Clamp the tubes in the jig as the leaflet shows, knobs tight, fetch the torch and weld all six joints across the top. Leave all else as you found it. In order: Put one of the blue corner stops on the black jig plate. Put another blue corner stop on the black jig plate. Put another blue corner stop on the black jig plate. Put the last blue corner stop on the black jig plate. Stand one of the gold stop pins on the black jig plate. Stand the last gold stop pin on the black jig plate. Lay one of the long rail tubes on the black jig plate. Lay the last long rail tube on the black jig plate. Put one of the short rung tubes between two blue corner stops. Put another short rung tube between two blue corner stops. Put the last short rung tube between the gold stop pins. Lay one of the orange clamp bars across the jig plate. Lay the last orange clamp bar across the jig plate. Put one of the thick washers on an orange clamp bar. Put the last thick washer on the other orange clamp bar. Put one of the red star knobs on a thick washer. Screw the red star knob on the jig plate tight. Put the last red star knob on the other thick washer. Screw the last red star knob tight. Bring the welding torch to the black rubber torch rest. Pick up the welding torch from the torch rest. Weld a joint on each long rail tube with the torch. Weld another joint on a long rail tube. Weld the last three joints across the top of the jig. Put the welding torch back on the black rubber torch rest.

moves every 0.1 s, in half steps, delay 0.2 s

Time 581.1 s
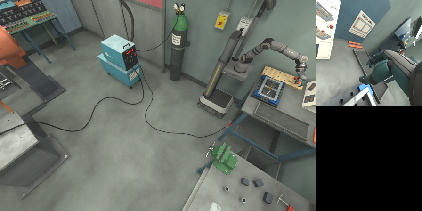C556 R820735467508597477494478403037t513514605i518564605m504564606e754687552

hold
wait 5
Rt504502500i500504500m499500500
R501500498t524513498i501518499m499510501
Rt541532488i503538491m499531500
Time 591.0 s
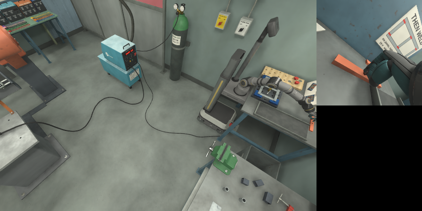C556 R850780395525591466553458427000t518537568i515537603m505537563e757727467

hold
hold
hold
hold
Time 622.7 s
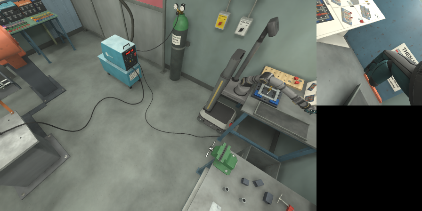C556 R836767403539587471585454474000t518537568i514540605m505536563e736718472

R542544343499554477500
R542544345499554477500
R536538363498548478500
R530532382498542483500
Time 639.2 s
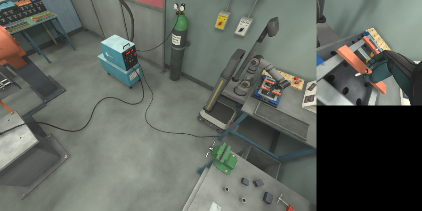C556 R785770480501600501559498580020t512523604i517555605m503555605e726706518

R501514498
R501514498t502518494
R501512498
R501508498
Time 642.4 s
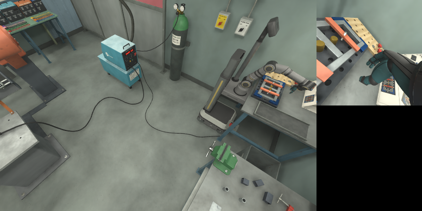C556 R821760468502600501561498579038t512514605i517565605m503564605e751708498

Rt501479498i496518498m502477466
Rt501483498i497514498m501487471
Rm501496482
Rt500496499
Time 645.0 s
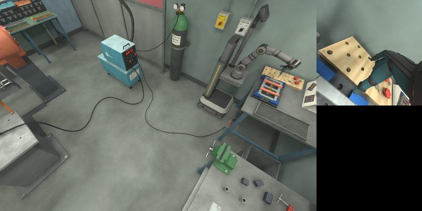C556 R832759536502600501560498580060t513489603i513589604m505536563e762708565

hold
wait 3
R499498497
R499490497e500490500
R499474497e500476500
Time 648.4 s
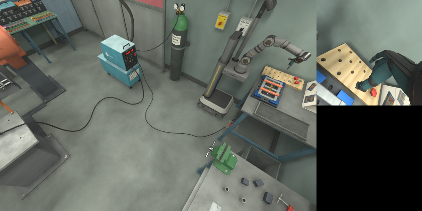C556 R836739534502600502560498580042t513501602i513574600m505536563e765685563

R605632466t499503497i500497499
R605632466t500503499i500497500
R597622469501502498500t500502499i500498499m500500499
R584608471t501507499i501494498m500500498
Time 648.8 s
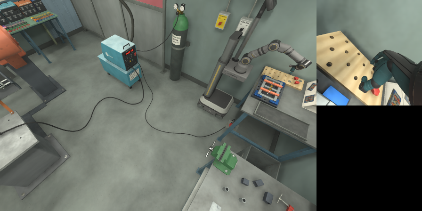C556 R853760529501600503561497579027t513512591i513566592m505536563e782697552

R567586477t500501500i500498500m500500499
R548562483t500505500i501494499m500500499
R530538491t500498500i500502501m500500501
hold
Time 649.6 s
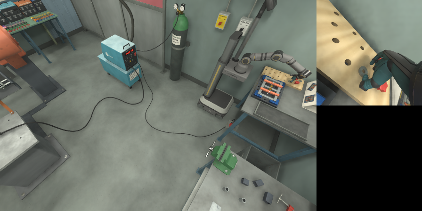C556 R868780524502600503562497578023t513515590i514564591m505537562e793714545

hold
R498510499
R498522499
R500530500
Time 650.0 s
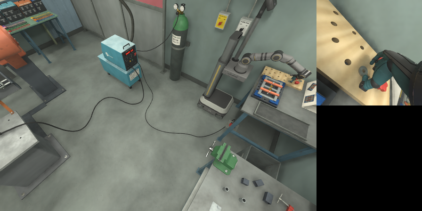C556 R868780524502600503563497578023t513514590i514564591m505537562e793714545

R500530500
R500520500
R498512499
R498504499
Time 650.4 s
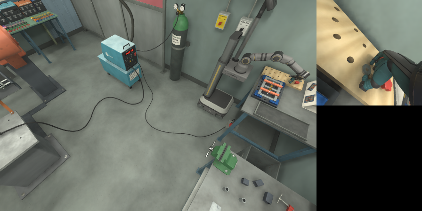C556 R868784524502600503563497578023t513514590i514564591m505537562e794715545

hold
Rt500500501
hold
Rt500502501i500497500
R500504500t501504500i500495500
R500506500501498498500
Rt501504500i501495500
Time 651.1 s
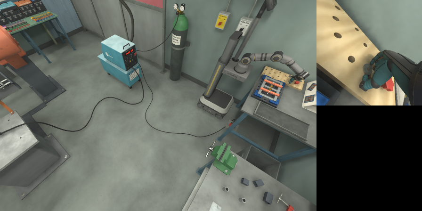C556 R868785524502600503563497578022t513515590i514562591m505537562e794715544

Ri501495500
Rt500503501
Ri500500501
Rt500500501i500499500
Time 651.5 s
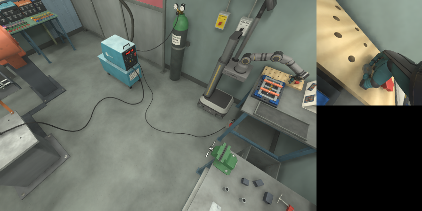C556 R868785524503600503562496578016t514518590i515557591m505537562e794715544

Rt500502500i500497499m500500498
Rt500503499i500495498m500500497
Rt501504499i501494498
Rm500500497
R500502500m500500497
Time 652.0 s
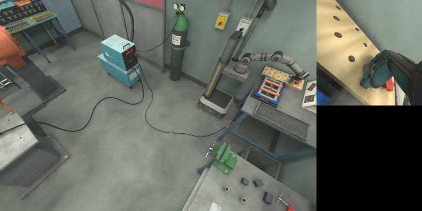C556 R868785524503600503562496578014t514520590i514556591m505537561e794715544

R499490502t500503499
R499472502m500500497
R497448501
R489428496500502500500
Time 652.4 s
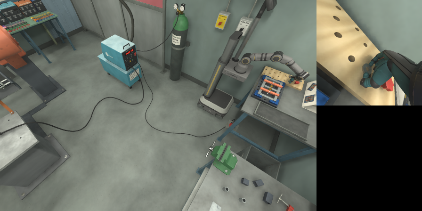C556 R868785524502600503562496578013t515521590i515556592m505537557e794715544

R452430487500506500500m500500498
R410442476500512500500e443418521
R372460467500516500500
R350474461500518500500m500501498
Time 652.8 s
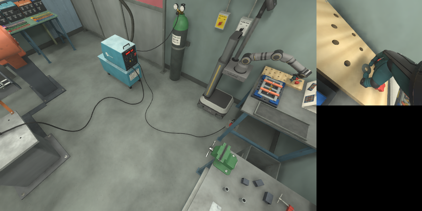C556 R865775523503600503563496577013t515521591i515556592m505537555e789707546

R340484458500520500500
R335490460502520501500
R335492460501520503500
R341492461501520503500
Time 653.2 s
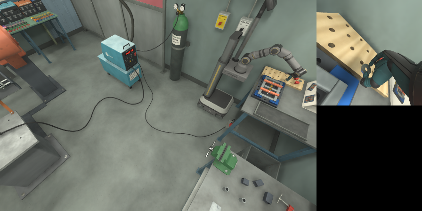C556 R843771517504600502570496571013t515521591i515556592m505538553e776694550

R357492465501518503500
R379494471502514501500
R408496477502510501500
R434496482500508500500
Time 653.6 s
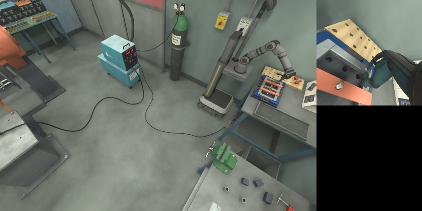C556 R820770512504600502578496563013t515521591i515556592m505538552e765688553

R458498489
hold
hold
hold
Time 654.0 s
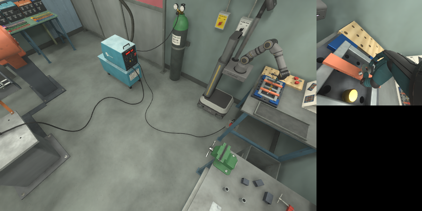C556 R809769509504600502580496560013t515521591i515556592m505538552e762687554

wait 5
R500500500
hold
hold
R503502499504500505500
R505504496509500512500
R507508495512500516500
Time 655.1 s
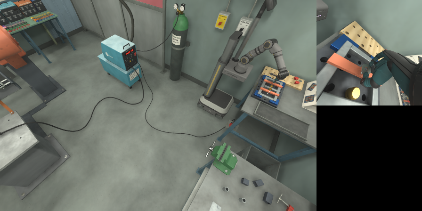C556 R809769509504600502580496559013t515521591i515556592m505538552e762687554

R507508495514500517500
R506508497509500512500
R503506499
R500506500
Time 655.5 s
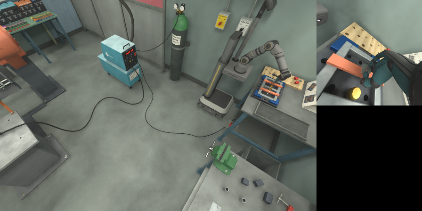C556 R809770509495600509581499559013t515521591i515556592m505538552e765689551

R500506500
R500506500
R501508498
R500510500
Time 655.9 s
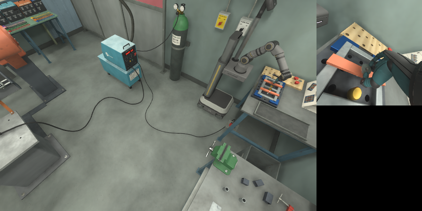C556 R809771509494599509580499559013t514521591i515556592m505538552e766690550

R500512500t499503498
R500514500
R500514500
R500512500
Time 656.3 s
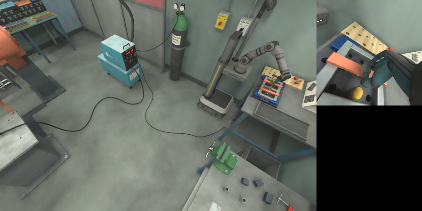C556 R809773509494599509580499559013t514521591i515556592m505538552e766690549

hold
hold
hold
R501500498t499502499i500497499
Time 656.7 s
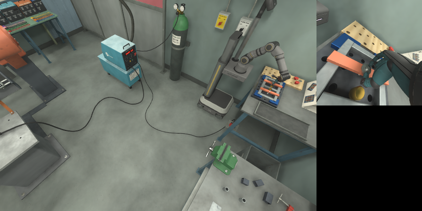C556 R809774509494599509581499559013t514521591i514556592m505538552e766691549

Rt500501500i500499500
R501498498t500499500i500501500
Rt500498500i500502500
R500496500t500497500i500503500
R503494499t499496500i499505500m500500502
R515486501500502500500t499495500i499506500m500499505
R537478504500506500500m500498506
R572478510498512499500m500499506
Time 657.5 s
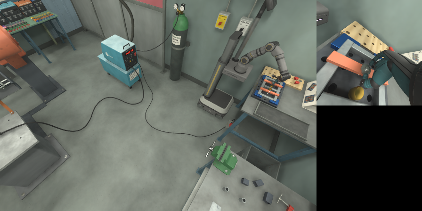C556 R810774509494599509581499559020t513517591i514561592m505537554e766691549

R609486518496518498500m500500505
R639496526496522495500
R657500529496526495500m500500502
R667502532496528495500
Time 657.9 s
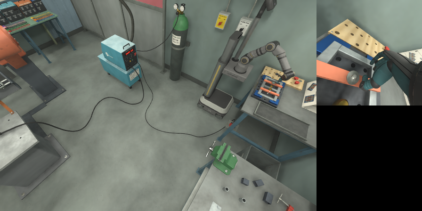C556 R824771511495600509585500553023t513514591i514564592m505536561e769691551

R672502532496530495500m500500501
R673502533494530494500e568534512
R673500533494530494500e574542515
R673500533494530494500e579550518
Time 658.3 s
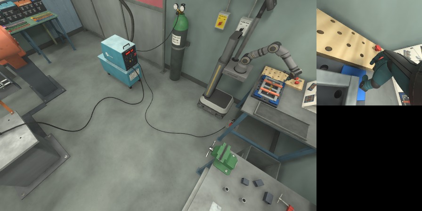C556 R846772515497600507591500542023t513514591i514564592m505536562e776694551

R673502533494530494500
R673502533494530494500
R669504533492530493500
R650516530495526493500
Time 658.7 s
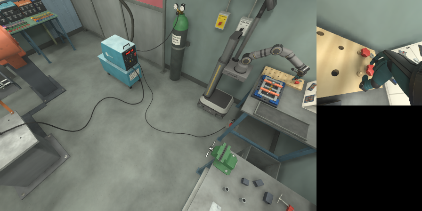C556 R876772520500600504597499525023t513514591i514564592m505536562e791704553

R624532524495522493500
R583544516
R545548509497508496500
R520536502
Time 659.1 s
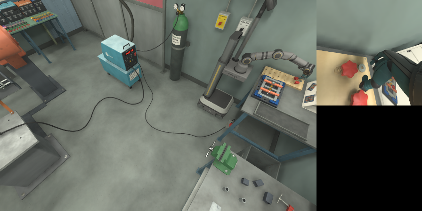C556 R897775524502600502599497513023t513514591i514564592m505536562e802720555

hold
R503508499
hold
hold
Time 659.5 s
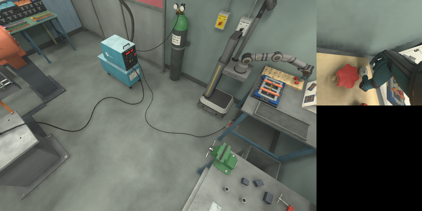C556 R899780525503600501599497512023t513514591i514564592m505536562e804723555

hold
R498510499
R496522498
R496530498
R496528498
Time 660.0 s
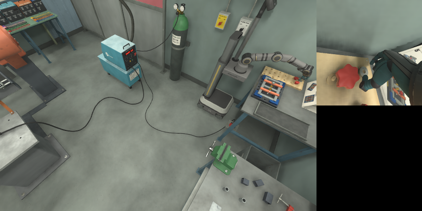C556 R900781525504600501599496512023t513514591i514564592m505536562e804724555

R496520498498502499500
hold
R498504499
R500504500500500500500
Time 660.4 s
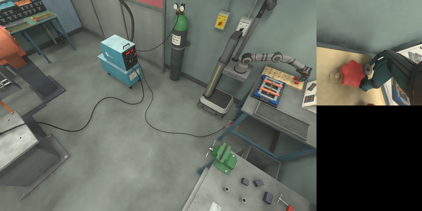C556 R899785524504600500599496511023t513514590i514564592m505536562e804724554

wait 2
R501504498t501502501i500497500
R501506498502498501500t501504501i500495500
Rt501504500
Ri501495500
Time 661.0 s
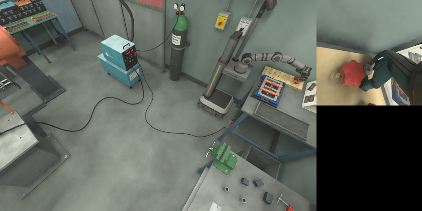C556 R899785524504600500599496511022t513515590i514563592m505536562e804724555

Ri501495500
Rt501502500i501495500
Rt500501501i500499500
Rt500501500i500499499m500500499
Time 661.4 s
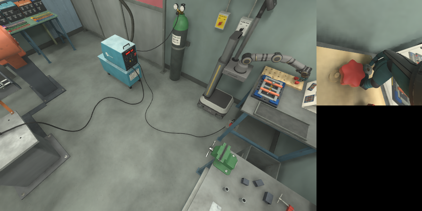C556 R899785524504600501599496512016t514518590i514557592m505536562e804725554

Rt500503499i500496498m500500497
hold
Rt501504500i501495499m500500497
R500502500t500503500m500500497
R500488500
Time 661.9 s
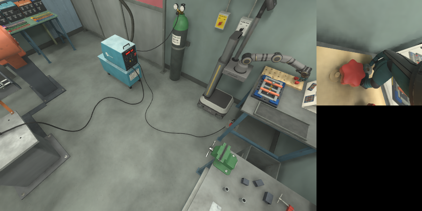C556 R899785524503600501599496512015t514519590i514557591m505536560e804725554

R500470500m500500497
R496444498
R484422491t500501499i500497499m500500497
R445426475t500500499m500501499
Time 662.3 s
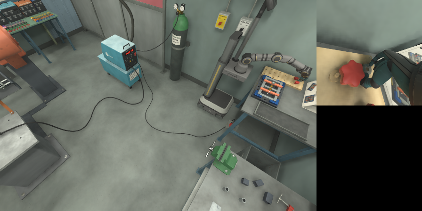C556 R899784524503600501599497512014t514520591i515557592m505536557e804725554

R400446457t500502499i500497499m500501500
R362470445i500498500m500500502e420382500
R346484441t500501501i500499501m500499508
R379492454t500504501i500496501
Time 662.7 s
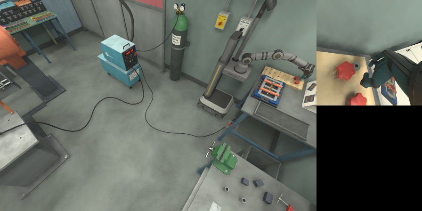C556 R891773520504600501599496512012t514521590i515553591m505537555e796710554

R426496473m500500505
Rt501505500i501495500
Rt501504500i501495500
Ri501495500
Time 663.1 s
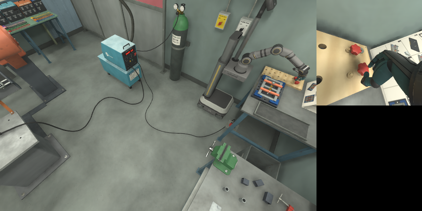C556 R874772514504600501599496512006t514525591i515550592m505536562e788701554

Rt500503500i500495500
Rt500503500i500496500
Rt500504500
R505498503498496499500t500498500i499508500
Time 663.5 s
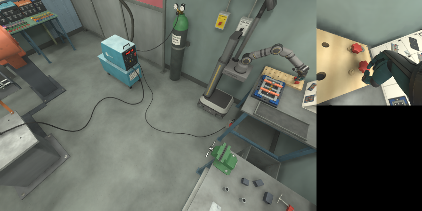C556 R873772514504600501599496512000t515528591i516545592m505536562e788701554

R519496511495486497500t499492500i498514499
R543500526489472494500t499486500i498516499
R576512544481450492500t499487501i498515500
R602526560476432489500t499491501i499509500
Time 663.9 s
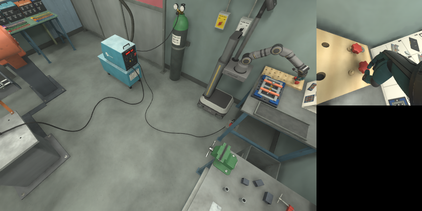C556 R874771514504600500599496514003t515528591i515550592m505536562e788701554

R612536566473424487500t499496499
R605538562474428488500
R581536549481444489500
R553530532486462492500
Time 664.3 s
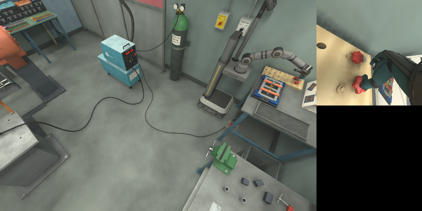C556 R890775523511599490588495548022t513515591i513564591m505536562e799716551

R529520518
hold
hold
hold
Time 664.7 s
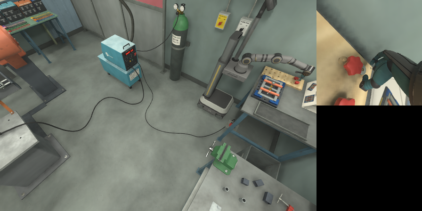C556 R898780528517597485576497565022t513515590i513564591m505536562e803727551

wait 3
R499498497
R499496497
hold
hold
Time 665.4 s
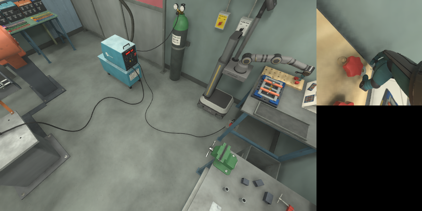C556 R899780528517597485575497566022t513515590i513564591m505536562e803728551

hold
R498512499500498500500
R498524499
R498534499
